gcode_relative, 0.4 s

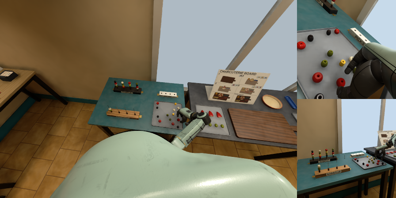R 367 -415 50, 0 14 -99, 100 -2 0, 22, tips 20 27 148, 20 85 150, 8 52 90, -13 48 80. Base. Camera 97 -24 927, 53 -19 -83, -34 -94 0

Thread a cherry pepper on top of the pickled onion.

G91 G1 X1.2 Y0.2 Z-10.7 A0.0 B0.0 C0.0 S21.9
